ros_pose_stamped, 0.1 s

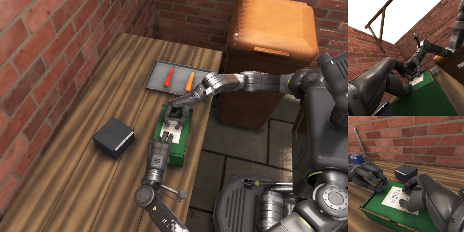R 541 -21 100, 9 68 -73, 98 6 18, 21, tips 17 29 124, 23 65 125, 7 65 125, -10 40 66, -21 39 59. L 536 66 113, 5 -85 -53, -3 53 -85, 26, tips 15 -27 124, 24 -68 125, 6 -68 125, -10 -40 66, -21 -39 59. Base. Camera 417 543 935, 13 -58 -80, -97 -25 3
right_pose: {position: {x: 0.5407, y: -0.0212, z: 0.1000}, orientation: {x: -0.614, y: -0.699, z: -0.306, w: 0.202}}
right_gripper: {position: 0.0214}
right_thumb: {thumb_x: 0.0168, thumb_y: 0.0290, thumb_z: 0.1244}
right_index: {index_x: 0.0233, index_y: 0.0655, index_z: 0.1254}
right_middle: {middle_x: 0.0071, middle_y: 0.0654, middle_z: 0.1247}
right_ring: {ring_x: -0.0097, ring_y: 0.0404, ring_z: 0.0660}
right_little: {little_x: -0.0210, little_y: 0.0390, little_z: 0.0593}
left_pose: {position: {x: 0.5362, y: 0.0665, z: 0.1125}, orientation: {x: -0.024, y: 0.874, z: -0.485, w: 0.013}}
left_gripper: {position: 0.0259}
left_thumb: {thumb_x: 0.0149, thumb_y: -0.0270, thumb_z: 0.1239}
left_index: {index_x: 0.0235, index_y: -0.0680, index_z: 0.1254}
left_middle: {middle_x: 0.0059, middle_y: -0.0678, middle_z: 0.1255}
left_ring: {ring_x: -0.0098, ring_y: -0.0400, ring_z: 0.0659}
left_little: {little_x: -0.0212, little_y: -0.0391, little_z: 0.0592}
base: {forward: 0.0000, left: 0.0000, turn_left: 0.000}

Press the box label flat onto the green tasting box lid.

right_pose: {position: {x: 0.5428, y: -0.0525, z: 0.0958}, orientation: {x: -0.617, y: -0.698, z: -0.301, w: 0.203}}
right_gripper: {position: 0.0224}
right_thumb: {thumb_x: 0.0138, thumb_y: 0.0271, thumb_z: 0.1244}
right_middle: {middle_x: 0.0058, middle_y: 0.0651, middle_z: 0.1251}
right_ring: {ring_x: -0.0098, ring_y: 0.0404, ring_z: 0.0661}
right_little: {little_x: -0.0216, little_y: 0.0389, little_z: 0.0594}
left_pose: {position: {x: 0.5371, y: 0.0669, z: 0.1104}, orientation: {x: -0.025, y: 0.874, z: -0.485, w: 0.012}}
left_gripper: {position: 0.0326}
left_thumb: {thumb_x: 0.0159, thumb_y: -0.0200, thumb_z: 0.1249}
left_index: {index_x: 0.0235, index_y: -0.0681, index_z: 0.1254}
left_middle: {middle_x: 0.0058, middle_y: -0.0679, middle_z: 0.1254}
left_ring: {ring_x: -0.0098, ring_y: -0.0401, ring_z: 0.0661}
left_little: {little_x: -0.0209, little_y: -0.0397, little_z: 0.0585}
base: {forward: 0.0000, left: -0.0002, turn_left: 0.000}
